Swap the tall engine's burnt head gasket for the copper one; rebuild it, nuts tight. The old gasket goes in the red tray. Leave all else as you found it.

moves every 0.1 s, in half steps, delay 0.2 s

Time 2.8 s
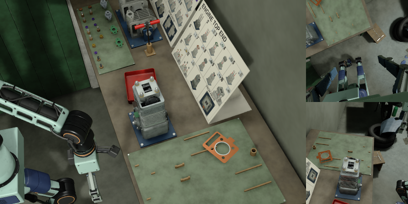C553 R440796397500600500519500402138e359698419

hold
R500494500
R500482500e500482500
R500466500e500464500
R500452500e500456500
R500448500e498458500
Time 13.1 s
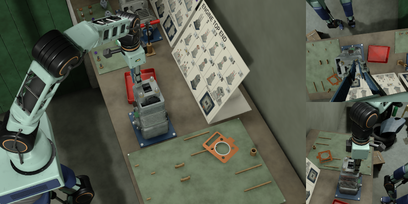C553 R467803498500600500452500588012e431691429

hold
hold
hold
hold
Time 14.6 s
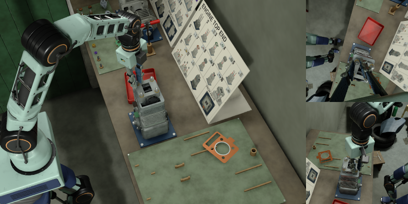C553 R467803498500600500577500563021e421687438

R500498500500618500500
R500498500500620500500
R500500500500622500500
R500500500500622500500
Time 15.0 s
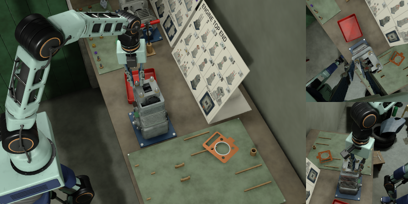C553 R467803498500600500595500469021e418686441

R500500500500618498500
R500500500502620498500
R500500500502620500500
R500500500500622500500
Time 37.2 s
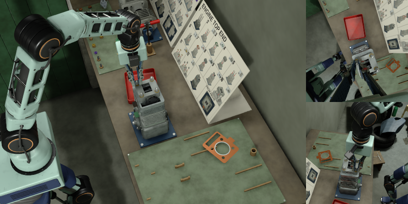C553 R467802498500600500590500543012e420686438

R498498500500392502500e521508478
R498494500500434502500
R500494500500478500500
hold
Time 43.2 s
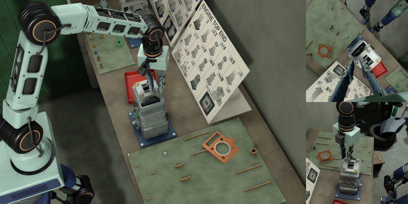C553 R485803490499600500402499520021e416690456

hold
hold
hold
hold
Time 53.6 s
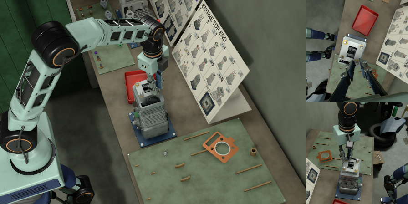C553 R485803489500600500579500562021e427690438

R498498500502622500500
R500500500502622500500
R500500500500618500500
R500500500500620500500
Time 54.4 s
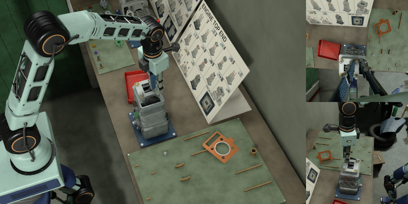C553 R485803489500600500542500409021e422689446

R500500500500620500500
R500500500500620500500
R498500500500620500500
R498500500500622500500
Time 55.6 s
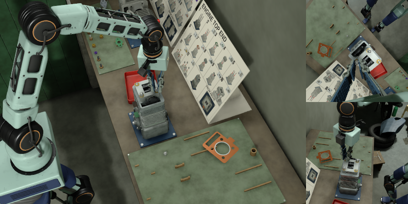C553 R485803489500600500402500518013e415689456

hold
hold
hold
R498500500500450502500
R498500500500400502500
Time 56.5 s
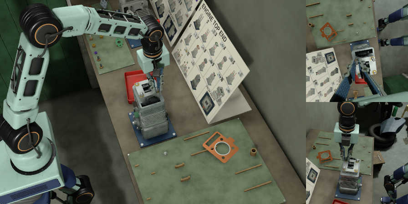C553 R485803489500600500420500440012e418689452

R500500500500380500500
R500500500498380500500
R500500500498378500500
R500500500500382500500
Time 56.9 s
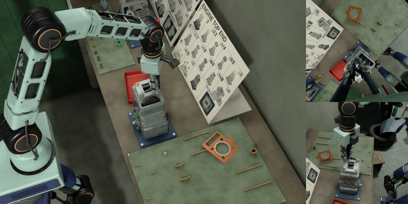C553 R485803489500600500497500400012e420689448

R502500500500382500500
R502500502500380500500
R502500502498380500500
R500500502498382500500
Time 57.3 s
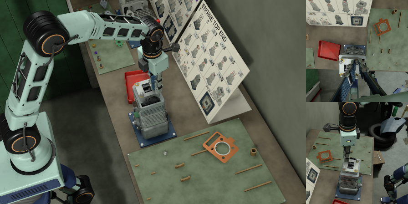C553 R485803489500600500576500435012e423689444

R500500502500380500500
R500500502500380502500
R500500502500380502500
R500500502500378500500
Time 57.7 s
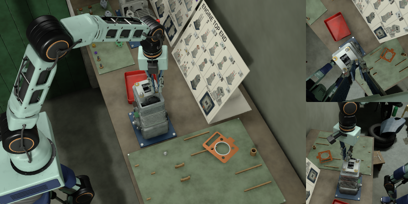C553 R485802489500600500598500518012e425690440

R500500502500382500500e518506473
R500500502500382500500
R500500500500380500500
R498500500500382502500
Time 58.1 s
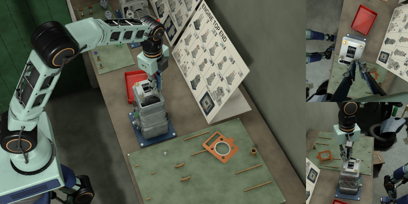C553 R485802489500600500547500588012e429691435

R498500500498396502500
R498500500500420500510
R498500500500454500509
R498500500500484500500
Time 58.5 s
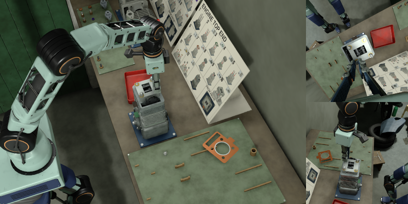C553 R485802489500600500469500595014e432692431

hold
hold
hold
R502500500500550500500
R500500500500600500500
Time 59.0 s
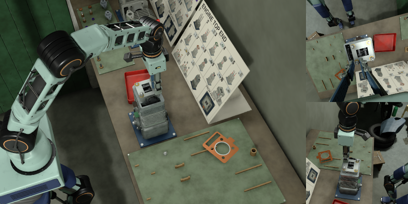C553 R485802489500600500466500594021e433692430

R500498500500618500500
R500500500500622500500
R500500500502620500500
R500500500500618500500
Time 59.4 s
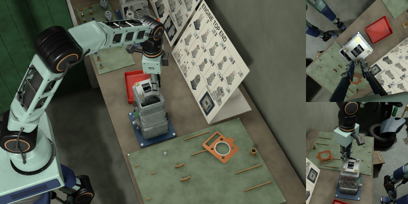C553 R485802489500600500535500594021e429691435

R498500500500618500500
R500500502500618498500
R500500500500620498500
R500500500500622500500
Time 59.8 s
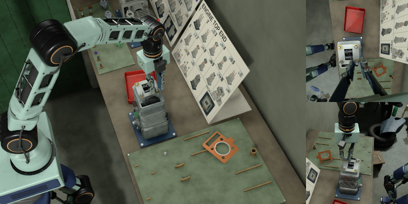C553 R485802489500600500595500532021e426690440

R500500500502620500500
R500500500502618500500
R498500500500622500500
R500500500500620500500
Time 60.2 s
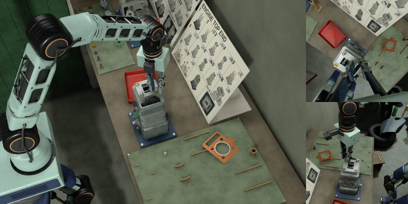C553 R485802489500600500584500446021e423689444

R500500500500620500500
R500500500500620500500
R500500502500618500500
R500500500502618500500
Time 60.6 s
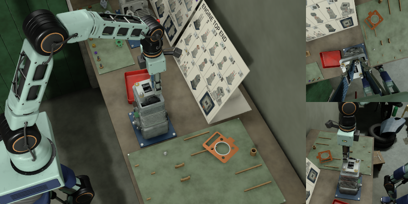C553 R485802489500600500509500400021e420689448

R500500500502620500500
R500500500500620500500
R500500500500618500500
R498500500500616500500
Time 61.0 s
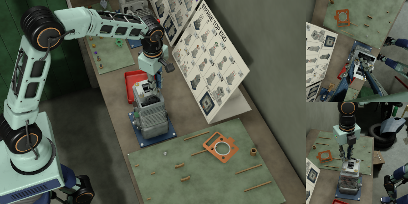C553 R485802489500600500428500431021e418689452

R498500500500604500500
R500500500500582500479
R500500500500548500500
hold
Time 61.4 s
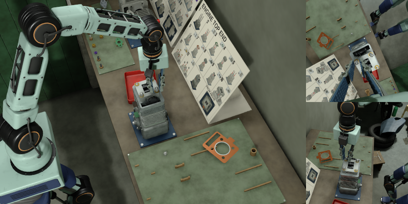C553 R485802489500600500400500503021e416689455

hold
hold
hold
hold
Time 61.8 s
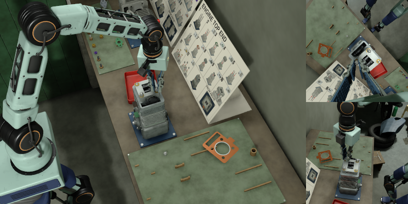C553 R485802489500600500402500518012e415689455

hold
R498500500500450500500
R498500500500400500500
R498500500500380500500
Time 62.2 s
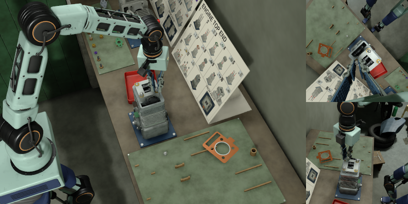C553 R485802489500600500400500504012e416689455

R498500500498380500500
R498500500498380500500
R500500500500380500500
R500500500500378502500
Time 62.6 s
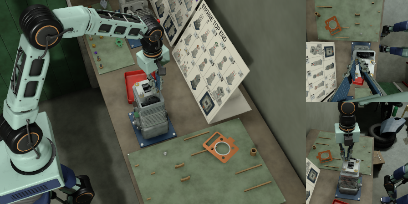C553 R485802489501600500434500425012e418689451

R500500500500380502500
R500500500500382500500
R500500500500378500500
R500500500498380500500
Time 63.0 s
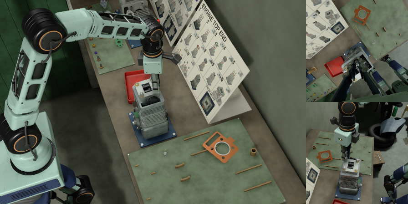C553 R485802489500600500519500402012e421689447

R500500500498380500500
R500500500500380500500
R500500500500382500500
R500500502498382500500
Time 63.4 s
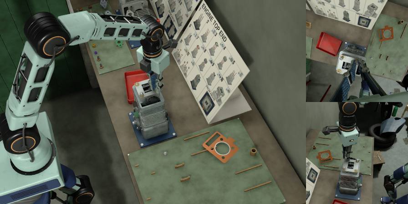C553 R485802489500600500589500454012e423689443

R500500502498380500500
R500500500500378500500
R500500500500378502500
R500500500500380502500
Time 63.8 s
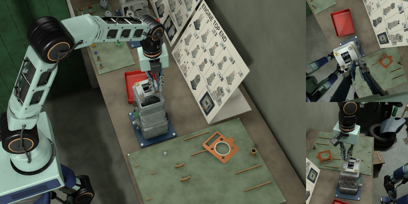C553 R485802489500600500587500550012e426690439

R500500500500380500500
R500500500500380500500
R500500500498380500500
R500500500498396500500e522510474
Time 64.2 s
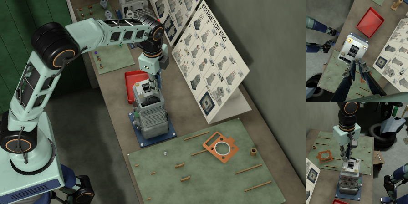C553 R485802489500600500526500596012e429691434

R500500500500420502510
R500500500500454502509
hold
R498500500500498500500
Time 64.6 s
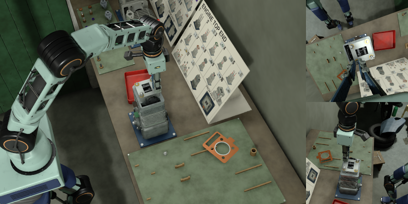C553 R485802489500600500467500594020e433693430

hold
hold
hold
R500500500500550500500
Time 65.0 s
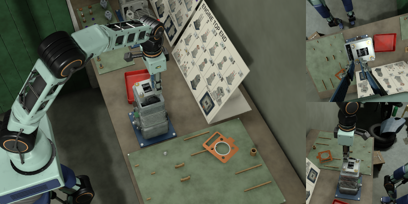C553 R485802489500600500465500594021e433693430

R500500500500600500500
R500500502500620498500
R500500502502620498500
R500500500502622500500
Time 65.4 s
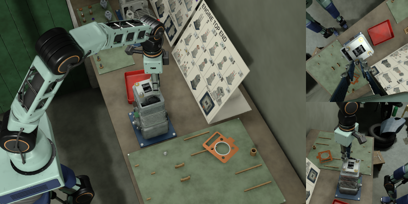C553 R485802489500600500523500597021e430691434

R500500500500620500500
R500500500500618500500
R500500500500618500500
R500498500500622500500
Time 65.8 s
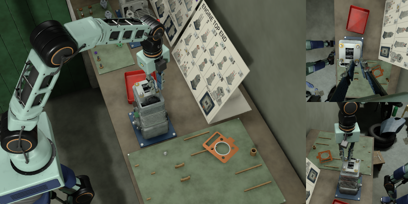C553 R485802489500600500590500543021e427690438

R500500500500622500500
R500500500500620498500
R500500500500620500500
R500500502502618500500
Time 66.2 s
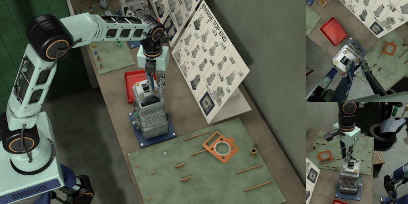C553 R485802489500600500589500455021e423689443

R500500500500620500500
R498500500500620500500
R500500500500618500500
R500500500500620500500
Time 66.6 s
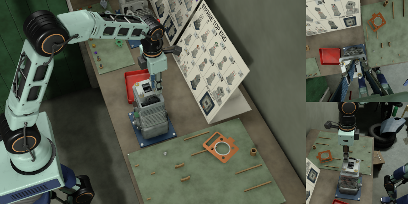C553 R485802489500600500521500402021e421689446

R500500500500618500500
R500500500500620500500
R500500500500620500500
R500500500500618500500
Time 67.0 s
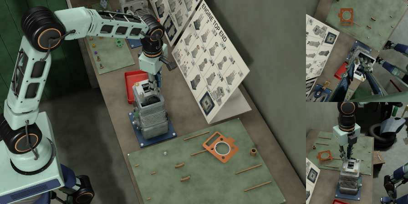C553 R485802489500600500436500423021e419689450

R500500502500618500500
R500500502500602500500
R500500500500580498479
R500500498500546498500
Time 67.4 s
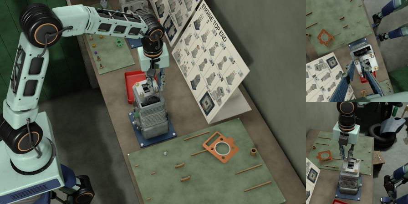C553 R485802490499600500400499497021e416689454

hold
hold
hold
hold
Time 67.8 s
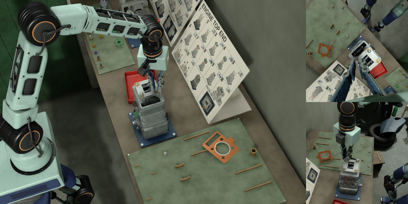C553 R485802489500600500402500518012e415689455

hold
hold
R498500500500460502500
R498500500500420502500
R498500500500396500500
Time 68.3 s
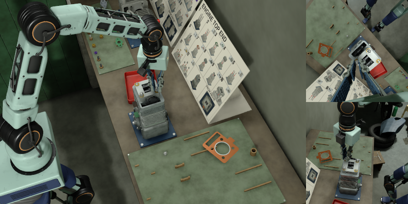C553 R485802489500600500400500506012e416689454

R498500500500386500500
R498500500498382500500
R500500500498380500500
R500500500500378500500
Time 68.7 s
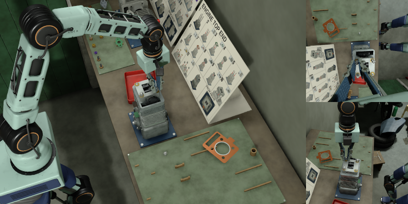C553 R485802489500600500427500431012e418689451

R500500500500380502500
R500500500500380500500
R500500500500380500500
R500500500498382500500
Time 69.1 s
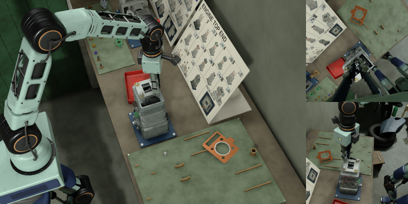C553 R485802489500600500510500401012e420689447

R500500500498380500500
R500500502500378500500
R500498502500378502500
R500498502498380500500
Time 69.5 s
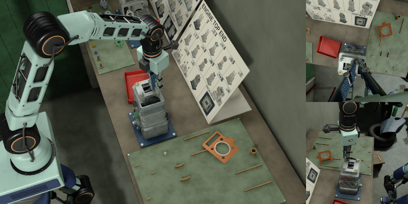C553 R485802489500600500584500445012e423689443

R500498502500382500500
R500498502500382500500
R500498502500378500500
R500498502500380500500
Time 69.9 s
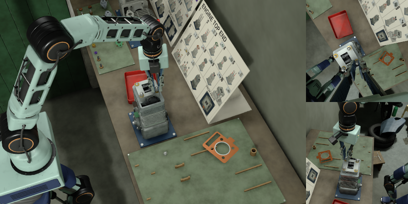C553 R485802489500600500595500531012e426689439

R500498502500384500500
R500498500500408500500
R498498500498434500500
R498498500498466500500
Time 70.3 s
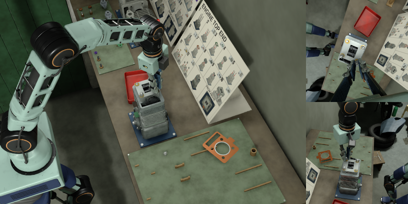C553 R485801489500600500542499591012e428690435

R500494500500488502500
hold
hold
hold
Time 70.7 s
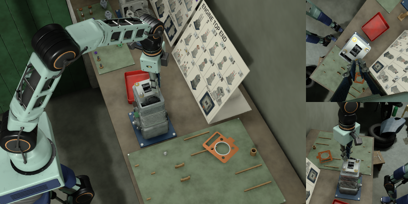C553 R485800489500600500527500596012e429691434

R501484496500506498500
R504470489500514498500
R516474465500530500500
R529488441500550502500
